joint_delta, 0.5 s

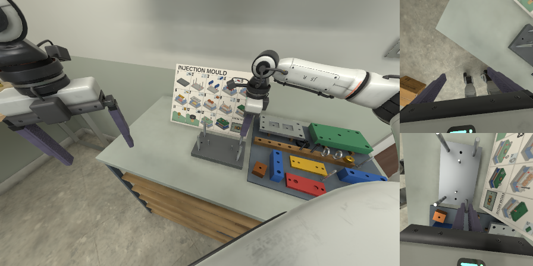R joints 90 67 -86 105 -89 94 -11, 438 -355 106, 0 0 -100, 75 -66 0, 11. L joints 107 31 -86 98 106 -100 69, 436 115 223, 0 0 -100, 0 -100 0, 128. Torso joints 377. Base. Camera 145 -32 489, 65 -28 -70, -39 -92 0

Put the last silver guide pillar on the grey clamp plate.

R479501493502486476499489 B500500500
